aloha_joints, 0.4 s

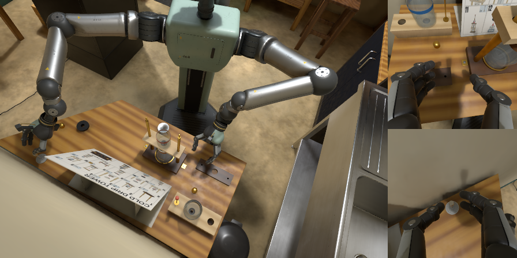R joints 114 74 -123 92 -56 -34 -126, 619 -632 112, 51 -51 -69, -69 -72 2, 30, tips 0 -25 145, 23 23 146, 0 23 146, -23 103 129. L joints 116 40 -124 132 -42 -30 -128, 526 87 100, 57 -31 -76, -49 -87 -1, 69, tips 0 44 145, 23 -42 147, 0 -42 147, -23 -42 147. Torso joints 604. Base. Camera 900 13 1039, -46 2 -89, -13 99 9
[2.027, 0.706, -2.168, 2.310, -0.729, -0.524, -2.235, 0.54, 0.000, 0.044, 0.145, 0.023, -0.042, 0.147, 0.000, -0.042, 0.147, -0.023, -0.042, 0.147, 1.985, 1.284, -2.146, 1.610, -0.972, -0.595, -2.197, 0.24, 0.000, -0.025, 0.145, 0.023, 0.023, 0.146, 0.000, 0.023, 0.146, -0.023, 0.103, 0.129, 0.604, 0.000, 0.000, 0.000]

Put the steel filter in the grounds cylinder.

[2.028, 0.706, -2.168, 2.309, -0.730, -0.523, -2.234, 0.55, 0.000, 0.044, 0.145, 0.023, -0.043, 0.147, 0.000, -0.042, 0.147, -0.023, -0.043, 0.147, 1.877, 1.259, -2.111, 1.554, -0.887, -0.596, -2.225, 0.24, 0.000, -0.025, 0.145, 0.023, 0.023, 0.146, 0.000, 0.023, 0.147, -0.023, 0.102, 0.129, 0.604, 0.000, 0.000, 0.000]
